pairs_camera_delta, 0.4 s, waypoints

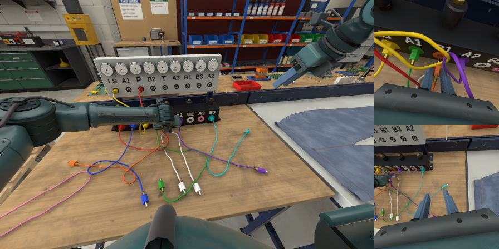R 305 -134 400, -20 35 92, 92 -26 30, 32. L -95 11 632, -8 20 98, 99 -10 11, 18. Base. Camera 450, 0 -77 -63

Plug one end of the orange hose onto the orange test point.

R: position x=+0 y=+0 z=+0 | L: position x=+0 y=-1 z=+2 rotation rx=+0.1 ry=-0.1 rz=+0.0 grip=-18 | base forward=+0 left=+0 turn_left=+0.0
